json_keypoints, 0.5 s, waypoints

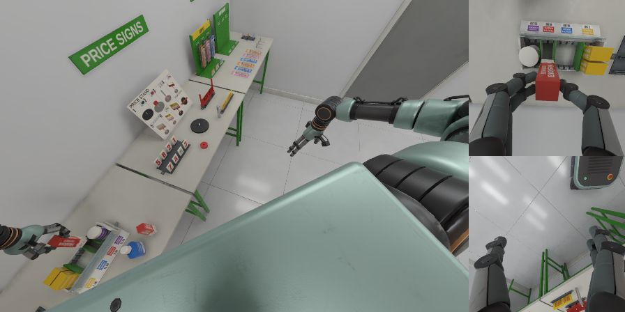R 358 -508 290, 0 0 -100, 0 100 0, 126, tips 0 -75 146, 12 74 147, -12 74 147. L 426 584 218, 0 0 -100, -70 71 0, 28, tips 0 24 145, 12 -22 147, -12 -22 146. Base. Camera 115 -28 911, 46 -21 -86, -42 -91 0
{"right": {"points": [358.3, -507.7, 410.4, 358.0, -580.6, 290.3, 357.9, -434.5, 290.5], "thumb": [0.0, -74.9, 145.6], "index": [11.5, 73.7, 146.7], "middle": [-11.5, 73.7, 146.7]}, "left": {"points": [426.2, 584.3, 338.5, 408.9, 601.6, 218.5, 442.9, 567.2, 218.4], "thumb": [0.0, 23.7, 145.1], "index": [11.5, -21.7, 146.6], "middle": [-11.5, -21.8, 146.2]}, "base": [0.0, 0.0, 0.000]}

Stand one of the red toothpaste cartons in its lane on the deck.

{"right": {"points": [358.1, -507.8, 410.4, 357.8, -580.6, 290.2, 357.7, -434.5, 290.5]}, "left": {"points": [423.7, 582.6, 316.7, 411.5, 594.7, 196.7, 435.1, 570.7, 196.6], "thumb": [0.0, 15.1, 142.5], "index": [11.5, -15.0, 144.9], "middle": [-11.5, -15.4, 144.5]}, "base": [0.1, 0.0, 0.000]}
